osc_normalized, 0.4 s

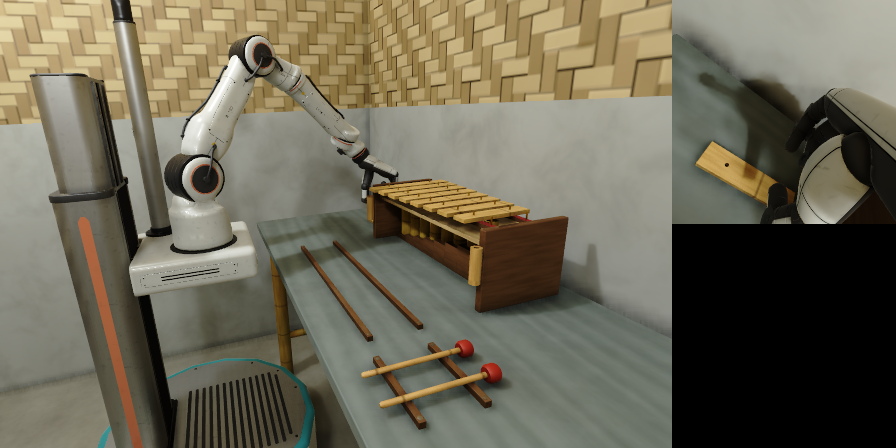R 689 245 85, 1 -5 -100, 100 -1 1, 29, tips 23 31 155, 24 101 157, 9 62 105, -14 57 94, -30 56 85. Base. Camera 111 -1031 434, 28 91 -29, 95 -31 -4

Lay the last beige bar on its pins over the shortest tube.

[0.001, 0.037, -0.341, 0.053, 0.025, 0.025, 0.58, 0.000, 0.000, 0.000, 0.000, 0.000, 0.000, 0.000, 0.000, 0.000, 0.000, 0.000, 0.000, 0.000, 0.000, 0.000, 0.000, 0.000, 0.000]
